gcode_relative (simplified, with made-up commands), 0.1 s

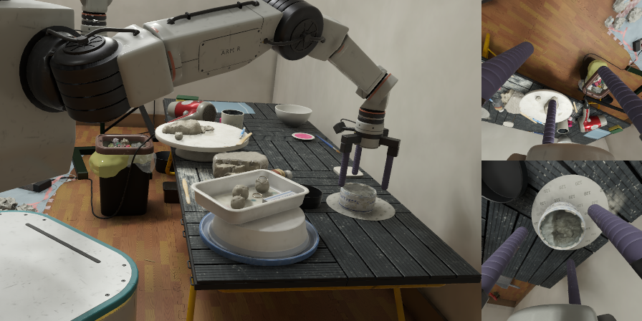R 768 -438 78, 0 0 -100, 82 57 0, 110. L 493 257 231, 0 0 -100, 0 100 0, 116. Camera -447 -851 529, 79 51 -33, 57 -82 9

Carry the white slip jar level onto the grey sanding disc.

T1 G91 G1 X0.3 Y-0.1 Z8.4
